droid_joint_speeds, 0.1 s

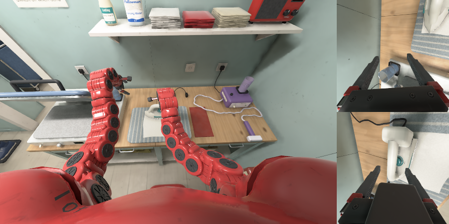R joints 11 14 -29 17 -43 -31 98, 707 25 179, 44 10 -89, -90 0 -44, 69. L joints 44 21 -25 14 -13 -31 91, 790 268 277, 54 -8 -84, -83 -19 -52, 78. Torso joints 824. Camera 159 -2 822, 59 -3 -80, -4 -100 0

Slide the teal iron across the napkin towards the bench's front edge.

[0.00, 0.00, 0.00, 0.00, 0.00, 0.00, 0.00, 0.14, 0.00, 0.01, 0.00, 0.00, 0.02, 0.00, 0.00, 0.03, 0.000]
